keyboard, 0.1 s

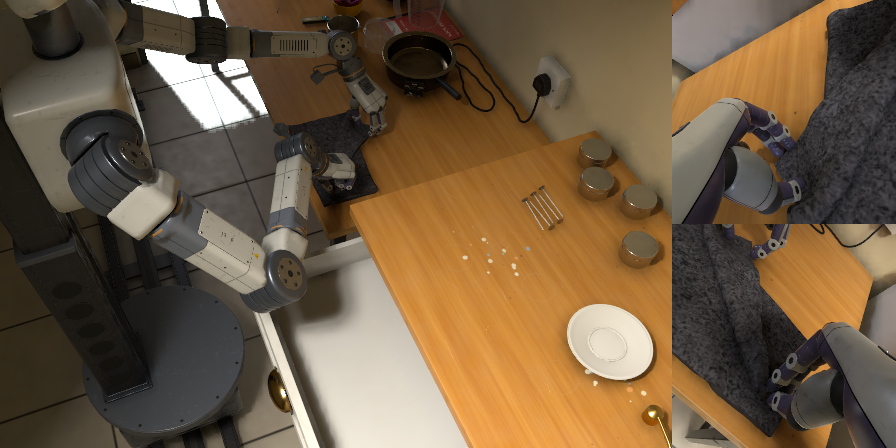R -5 1225 1038, 0 100 0, 84 0 54, 0, tips 15 35 124, 23 46 124, 6 46 124, -10 43 56, -22 42 51. L 75 1237 1252, 0 100 0, -73 1 68, 30, tips 15 -25 125, 24 -69 125, 6 -70 126, -10 -40 66, -21 -39 59. Camera 2004, 0 80 60, 100 0 0

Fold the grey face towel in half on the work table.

-
